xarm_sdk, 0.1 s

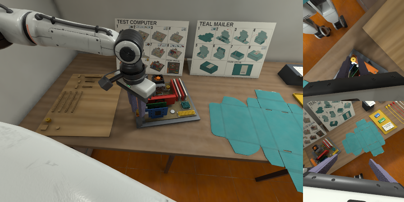R 369 -219 389, 42 3 -91, -34 -92 -19, 128. L 388 193 120, 0 0 -100, 28 96 0, 28. Base. Camera 141 31 529, 59 26 -77, 40 -92 0
right.set_servo_cartesian([368.9, -218.8, 389.2, -168.4, -22.4, -24.8])
right.set_gripper_position(850)
left.set_servo_cartesian([387.7, 193.3, 119.8, 179.9, 0.1, 163.8])
left.set_gripper_position(187)
base.move(0.0, 0.0, 0.0)

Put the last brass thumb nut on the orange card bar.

right.set_servo_cartesian([368.8, -218.9, 389.2, -168.4, -22.4, -24.8])
left.set_servo_cartesian([386.9, 195.1, 134.8, 179.9, 0.1, 164.8])
base.move(0.2, -0.1, 0.0)
